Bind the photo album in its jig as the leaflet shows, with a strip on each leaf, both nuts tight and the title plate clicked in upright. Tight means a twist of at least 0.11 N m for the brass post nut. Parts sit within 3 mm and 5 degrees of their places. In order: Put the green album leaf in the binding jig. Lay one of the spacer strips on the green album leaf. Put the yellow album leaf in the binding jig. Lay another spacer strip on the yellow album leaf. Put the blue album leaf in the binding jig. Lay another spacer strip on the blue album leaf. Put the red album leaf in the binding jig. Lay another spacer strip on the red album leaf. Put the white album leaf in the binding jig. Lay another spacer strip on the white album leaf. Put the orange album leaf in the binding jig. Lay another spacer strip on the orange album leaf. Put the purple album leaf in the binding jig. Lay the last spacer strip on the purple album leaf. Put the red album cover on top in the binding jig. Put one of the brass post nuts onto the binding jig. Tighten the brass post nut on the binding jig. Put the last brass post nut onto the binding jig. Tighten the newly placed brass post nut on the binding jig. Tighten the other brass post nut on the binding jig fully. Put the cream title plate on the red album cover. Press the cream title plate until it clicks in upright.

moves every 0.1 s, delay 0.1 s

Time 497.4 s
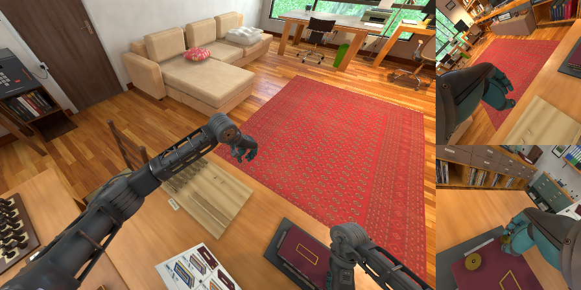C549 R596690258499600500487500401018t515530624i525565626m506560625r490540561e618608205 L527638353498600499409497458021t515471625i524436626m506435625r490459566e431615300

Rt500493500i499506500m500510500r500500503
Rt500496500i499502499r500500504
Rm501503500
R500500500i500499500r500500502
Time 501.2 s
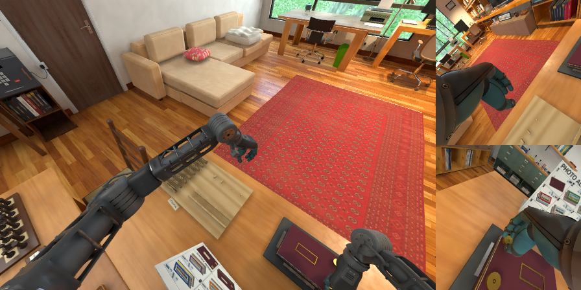C549 R597690257500600500436500423012t509533623i525557625m506563625r490543555e620608199 L527638353498600499409498458021t515471625i524436626m506435625r490459566e431615300

R499500502501514501500t513526490
R499500501500497500500
Rt514527489i496487495m499483492
hold
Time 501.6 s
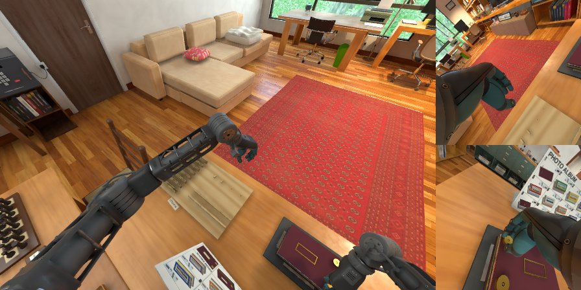C549 R597690257499600500425499433013t509532623i525557624m506563625r490543555e620608197 L527638353498600499409497458021t515471625i524436626m506435625r490459566e431615300

R500500500
Rt513527489i496486494
R499500501500501500500
R499500501500504500500
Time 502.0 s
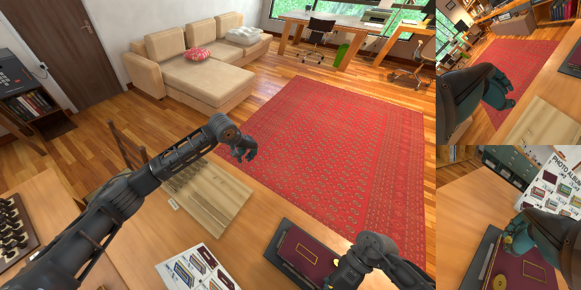C549 R597690257500600500428500431013t512532623i525558625m504563625r490543555e620608197 L527638353498600499409497458021t515471625i524436626m506435625r490459566e431614300

R500500501500507500500
R500500500501509500500
R500500501501509500500
Rt503526490i496485494m501481492
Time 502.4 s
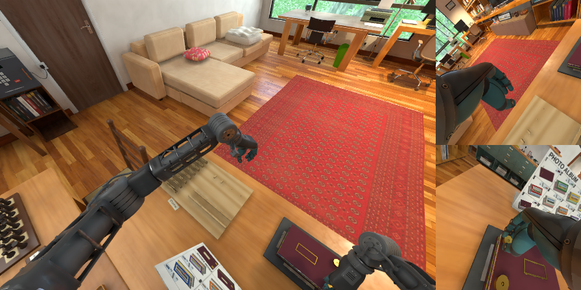C549 R598690257500600499423499436010t520534623i524556624m504563625r490543555e621608196 L527638353498600499409497458021t515471625i524436626m506435625r490459566e431614300

R500499504t493517492i498490496m501485494
hold
Rt492515493i498488495m500486494
Ri497487495m500486494
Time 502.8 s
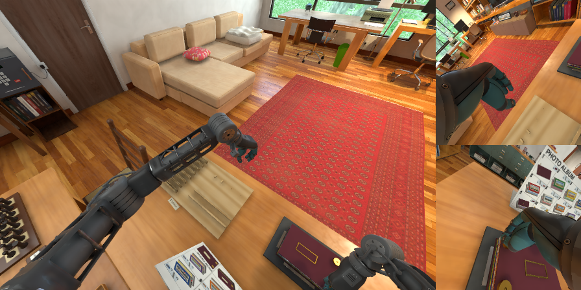C549 R597690256499600499420499440000t527548619i523555624m505558624r490543555e621608195 L527638353498600499409497458021t515471625i524436626m506435625r490459566e431614301

Ri497486495
Rt494513494
R502499506501500500500t494504498i499493497m501492496r500499503
R502500506501498500500t492488503i501506499m501504499r500499505
R502500506501497500500t490477505i501515500m501512500r500496507
R502499506501497500500t489473506m501513501r500498507
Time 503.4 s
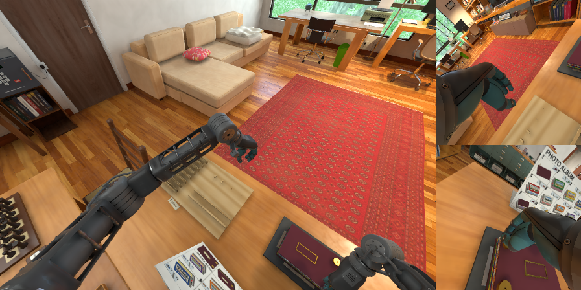C549 R597690256499600499421499439000t528548619i523556625m506559625r490542558e621608195 L527638353498600499409497458021t515471625i524436626m506435625r490459566e431614301

Rt487468507m501510501r500499506
R500500506501498500500t485472504m500503501
Rt493492500
Rt499504499m500499500
